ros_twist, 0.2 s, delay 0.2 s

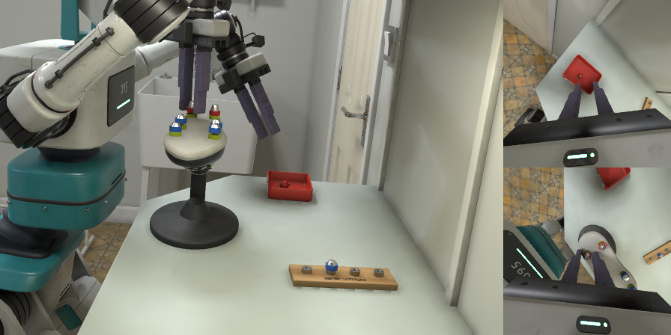R 295 -48 222, 0 0 -100, 79 -61 0, 28. L 441 158 140, 50 -11 -86, 65 -61 45, 30. Base. Camera 461 -1227 450, -3 96 -28, 100 6 8

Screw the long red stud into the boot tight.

right_twist: {linear: {x: -0.002, y: 0.002, z: 0.001}, angular: {x: 0.02, y: 0.00, z: 2.01}}
right_gripper: {position: 0.028}
left_twist: {linear: {x: 0.000, y: 0.000, z: 0.000}, angular: {x: 0.00, y: 0.00, z: 0.00}}
left_gripper: {position: 0.030}
cmd_vel: {linear: {x: 0.000, y: 0.000}, angular: {z: 0.00}}
